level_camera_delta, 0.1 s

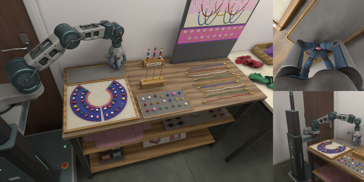R -82 759 918, 0 100 0, -30 0 95, 23, tips 0 -21 157, 21 0 157, 0 21 157, -21 0 157. Base. Camera 787, 5 74 67, 100 -7 0

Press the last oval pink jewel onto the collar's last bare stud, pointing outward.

R500503500500500500499t500500500i500500500m500500500r500500500 B500500500
